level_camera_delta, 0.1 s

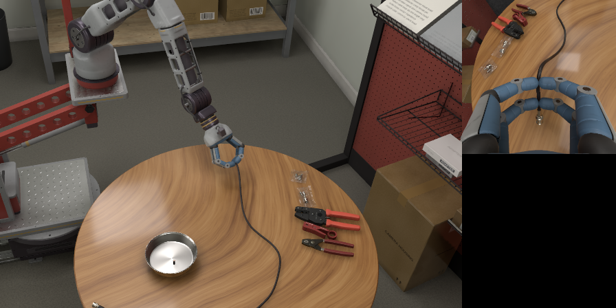R 67 1185 1291, 53 69 -48, -81 24 -54, 0, tips 19 -8 132, 18 8 132, -18 7 132, -18 -9 132. Camera 1256, 3 66 75, 100 -5 0

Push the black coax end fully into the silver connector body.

R511510510516500512500t500513490i500479485m500480485r500521485
